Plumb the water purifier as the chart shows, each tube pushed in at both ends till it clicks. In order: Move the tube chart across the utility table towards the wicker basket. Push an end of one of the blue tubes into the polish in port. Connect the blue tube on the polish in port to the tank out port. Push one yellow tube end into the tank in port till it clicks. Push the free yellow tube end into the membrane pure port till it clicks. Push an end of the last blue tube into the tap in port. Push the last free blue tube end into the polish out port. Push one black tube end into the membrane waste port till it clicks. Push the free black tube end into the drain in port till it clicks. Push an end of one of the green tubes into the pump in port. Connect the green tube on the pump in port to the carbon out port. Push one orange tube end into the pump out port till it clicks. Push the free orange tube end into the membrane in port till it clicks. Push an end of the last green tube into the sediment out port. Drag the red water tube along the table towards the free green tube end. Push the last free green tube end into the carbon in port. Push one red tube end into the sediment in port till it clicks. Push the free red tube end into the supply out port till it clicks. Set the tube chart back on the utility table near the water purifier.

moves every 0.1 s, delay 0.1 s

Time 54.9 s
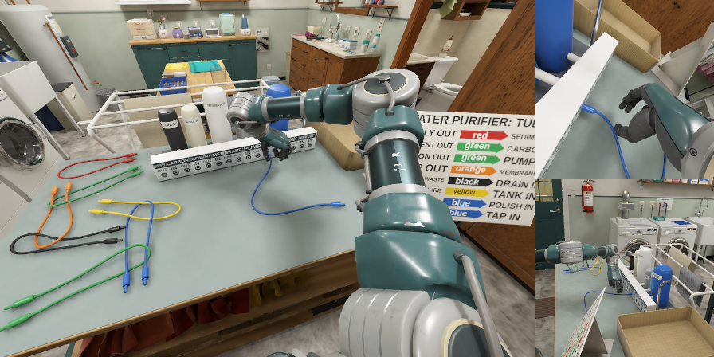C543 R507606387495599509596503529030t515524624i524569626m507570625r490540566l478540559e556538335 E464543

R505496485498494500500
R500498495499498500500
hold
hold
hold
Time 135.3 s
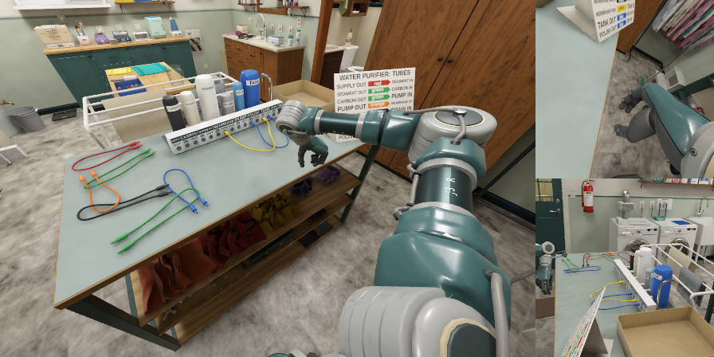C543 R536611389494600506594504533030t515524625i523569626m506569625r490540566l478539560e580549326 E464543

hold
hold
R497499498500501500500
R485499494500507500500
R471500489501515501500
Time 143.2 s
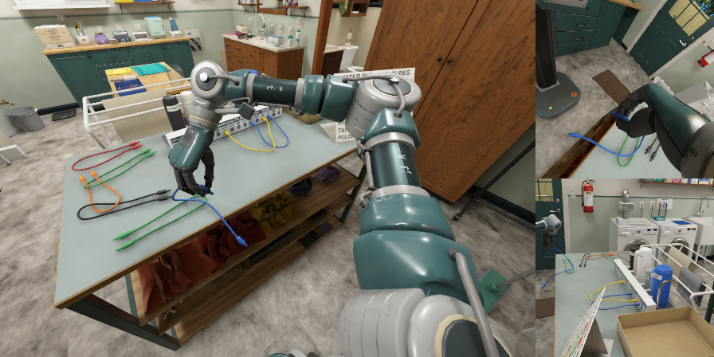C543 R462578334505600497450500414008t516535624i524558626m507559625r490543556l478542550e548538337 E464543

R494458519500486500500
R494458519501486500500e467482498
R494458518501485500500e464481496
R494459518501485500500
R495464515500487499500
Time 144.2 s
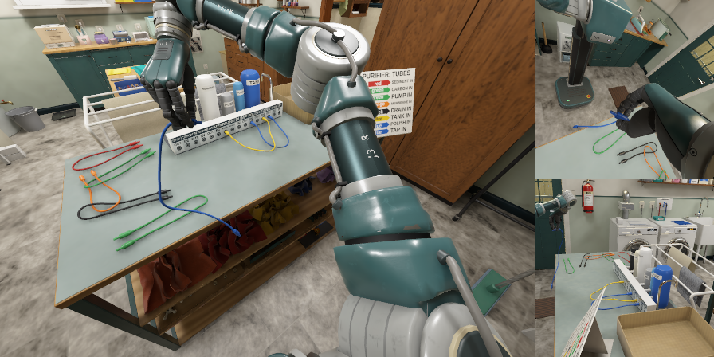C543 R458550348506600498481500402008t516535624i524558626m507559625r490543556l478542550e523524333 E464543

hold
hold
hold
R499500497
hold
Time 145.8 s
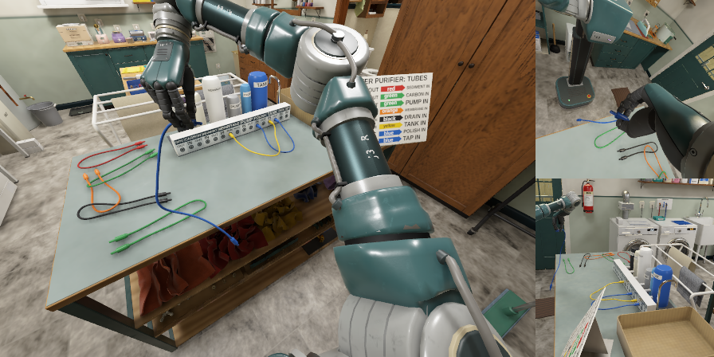C543 R458551348506600499481500402008t516535624i524558626m507559625r490543556l478542550e523524335 E464543

B512453534
B512450537
B513448538
Rt503521493i498489496 B514445539
B515444540
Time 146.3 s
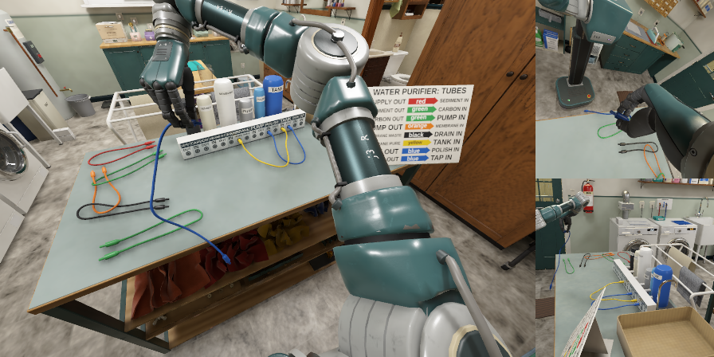C543 R458551348506600499481500402008t516535624i524558626m507559625r490543556l478542550e523524336 E464543

B515444541
B514446541
B513447540
B513448538
B513450536
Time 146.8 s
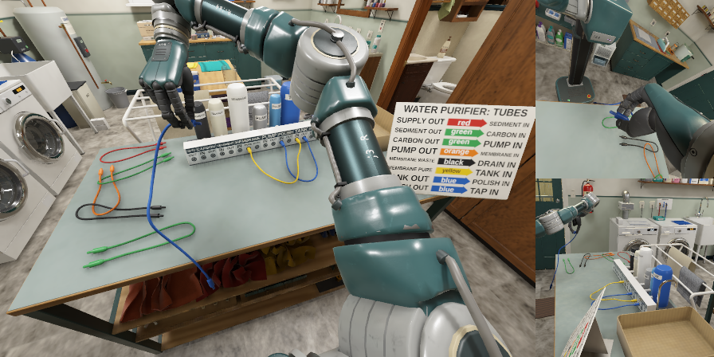C543 R458551348506600499481500402008t516535625i524558626m507559625r490543556l478542550e523524335 E464543

B512454533
B510458531
B509462528
B508466525
R500499498 B507472520
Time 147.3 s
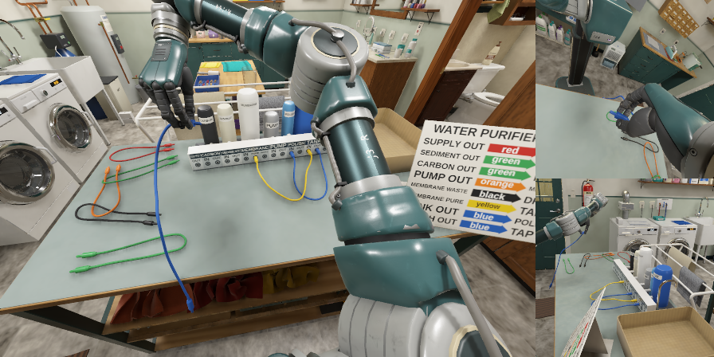C543 R458551348506600499481500402008t516535625i524558626m507559625r490543556l478542550e522523333 E464543

B505478516
B504484512
B502489508
hold
Rt504521492
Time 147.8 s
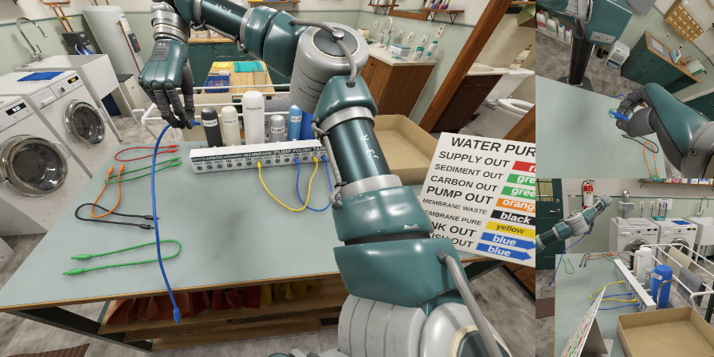C543 R458551347506600499481500402008t516535625i524558626m507559625r490543556l478542550e522523332 E464543

hold
hold
hold
hold
hold
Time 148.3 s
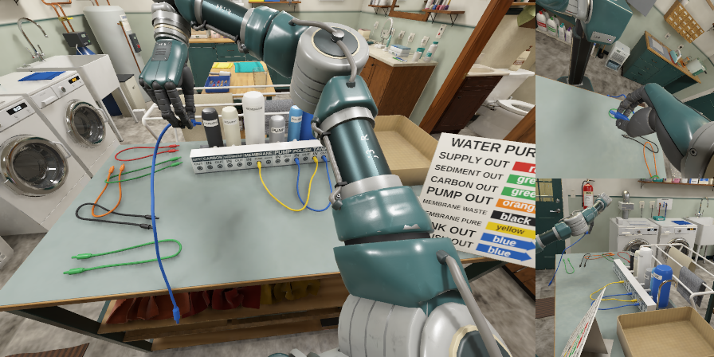C543 R458551348506600499481500402008t516535625i524558626m507559625r490543556l478542550e523524333 E464543

hold
R515501501502501503500
R531503505504502506500
R546504508507499510500
R549506508510493512500
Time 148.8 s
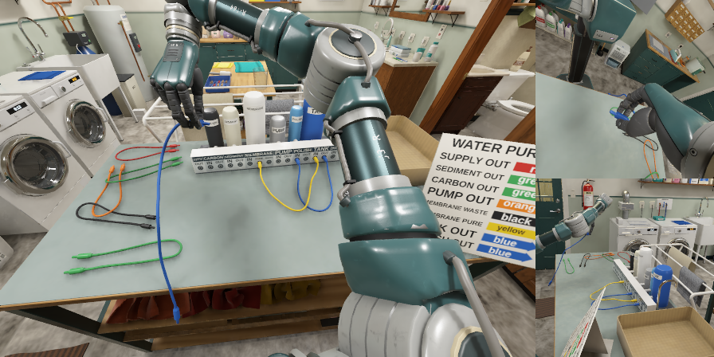C543 R467552350501600502479503402008t516535625i524558626m507559625r490543556l478542550e538525334 E464543

R548507507514487511500
R546508506516483508500
R545510505517480506500
R546512505517477504500
R545513505516474502500e538514489
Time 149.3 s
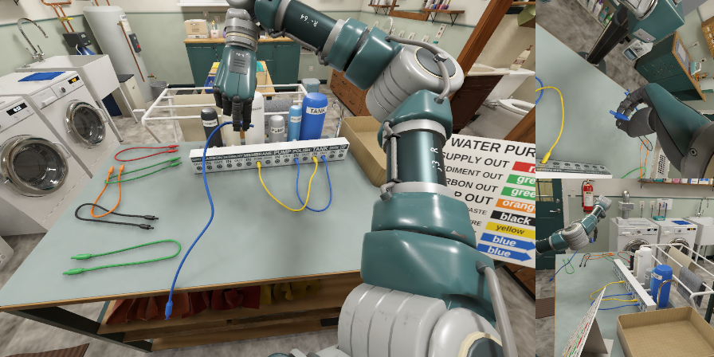C543 R493557356478594527509530405008t516535625i524558626m507559625r490543556l478542550e564532330 E464543

R542514504516474501500e536513487
R538516503515473500500e534517487
R536516503515473499500
R535517503514473497500
R534518502514473495500
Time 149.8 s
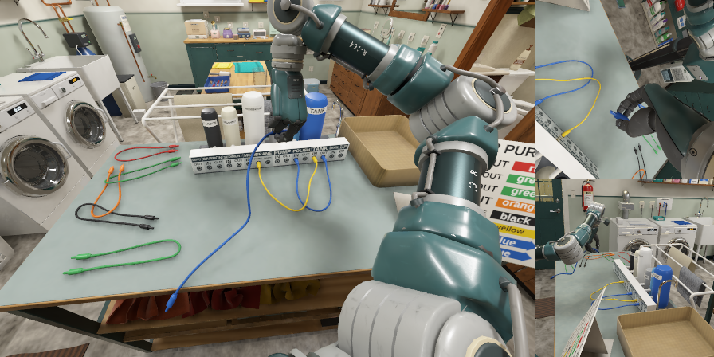C543 R512565359462585537550553432008t516535625i524558626m507559625r490543556l478542550e581541323 E464543

R534520502513472496500
R535521502513472497500
R534522502513473496500i497488495
R533521501513473494500
R531521502514473492500
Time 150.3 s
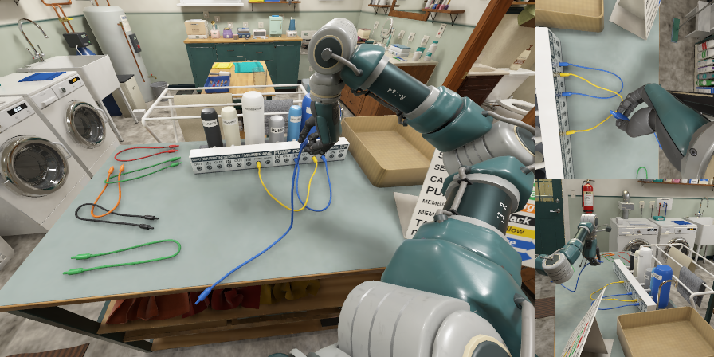C543 R528575361451580535576559473008t516535625i524558626m507559625r490543556l478542550e597555311 E464543

R532522504514474491500
R534524506513474489500e522532465
R536525508511475487500
R536525511510477485500
R536526514507481483500
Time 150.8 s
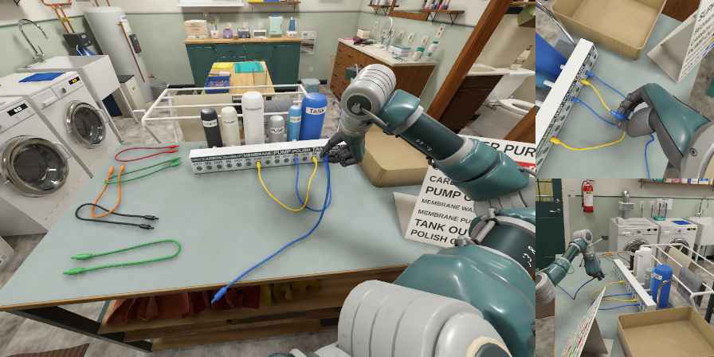C543 R546587365451582529587544524008t517535625i524558626m507558625r490543556l478542550e607569294 E464543

R535526517501491484500
R534526519494502485500e498495505
R531524521490509484500e492489519
R529522523488511482500
R529522524488511482500
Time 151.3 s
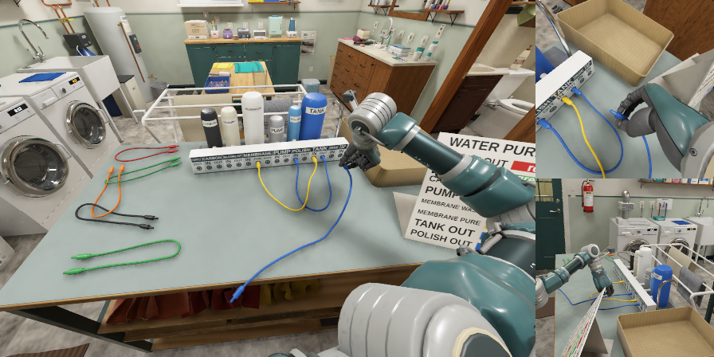C543 R567603376478596519596517524008t517535625i524558626m507558625r490543556l478542550e606566297 E464543

R529523525490510485500
R527521522493507490500
R522516517495505494500
R513508509t501521492
hold
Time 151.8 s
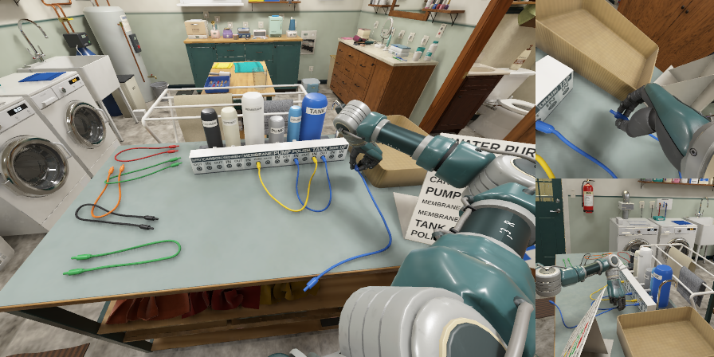C543 R579612386495600507599504511008t517535625i524558626m507558625r490543556l478542550e600560307 E464543

hold
hold
hold
R500500499
hold
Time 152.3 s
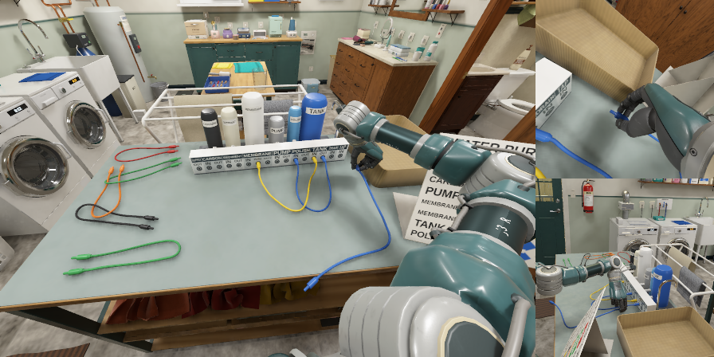C543 R580613386496600508599504511008t516535625i524558625m507558625r490543556l478542550e600560307 E464543

hold
hold
hold
hold
R500498499
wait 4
R497507511499499500500
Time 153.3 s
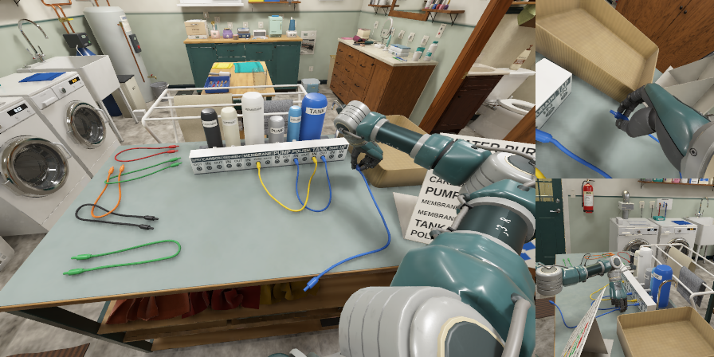C543 R580612386496600508599504511008t516535625i524558625m507558625r490543556l478542550e600560307 E464543

R495514524499497500500
R494519533498496499500
R495518533499497499500
R495513529
R496507523
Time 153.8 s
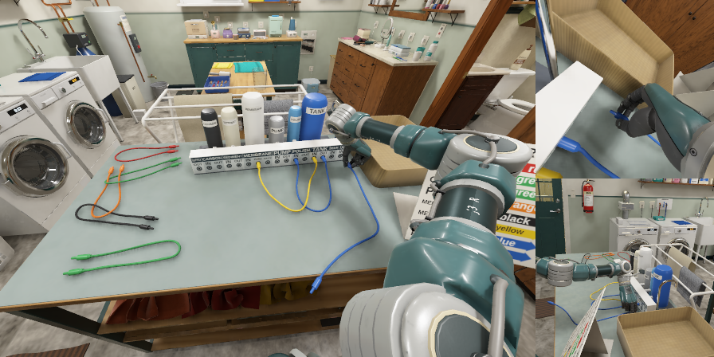C543 R577622402496600505599503516008t516535625i524558625m507558625r490543556l478542550e589556319 E464543

R498502512
R499500503
R500499498500500500500
hold
hold
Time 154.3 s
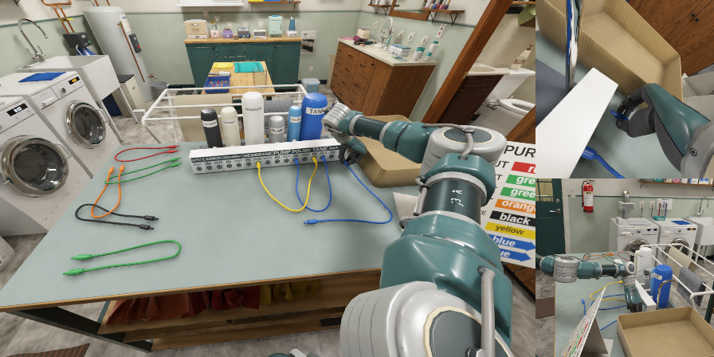C543 R577622405496600505599503516008t516535625i524558625m507558625r490543556l478542550e586556322 E464543

hold
hold
R500499499
R499498504
R498498508501501500500
R498499509t500521492i498489496m499492497
